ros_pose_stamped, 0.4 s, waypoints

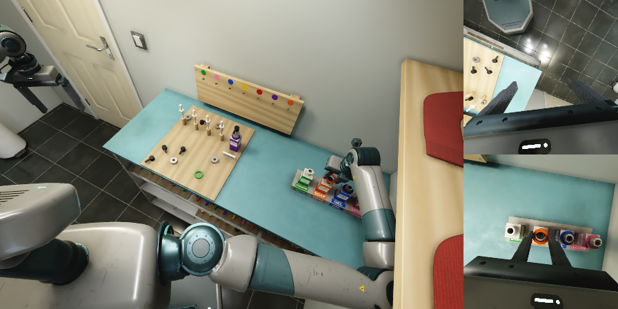R 328 -766 145, 24 -16 -96, -54 -84 0, 41. L 640 288 307, 0 0 -100, 0 100 0, 128. Base. Camera -26 -279 894, 56 -9 -82, -11 -99 4
right_pose: {position: {x: 0.3283, y: -0.7662, z: 0.1454}, orientation: {x: 0.949, y: -0.279, z: 0.139, w: 0.041}}
right_gripper: {position: 0.0406}
left_pose: {position: {x: 0.6401, y: 0.2883, z: 0.3070}, orientation: {x: 0.000, y: -1.000, z: 0.000, w: 0.001}}
left_gripper: {position: 0.1280}
base: {forward: 0.0000, left: 0.0000, turn_left: 0.000}

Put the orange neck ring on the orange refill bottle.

right_pose: {position: {x: 0.3315, y: -0.7677, z: 0.1385}, orientation: {x: 0.949, y: -0.279, z: 0.137, w: 0.042}}
right_gripper: {position: 0.0306}
left_pose: {position: {x: 0.6399, y: 0.2883, z: 0.3071}, orientation: {x: 0.000, y: -1.000, z: 0.000, w: 0.001}}
base: {forward: 0.0000, left: -0.0001, turn_left: 0.000}
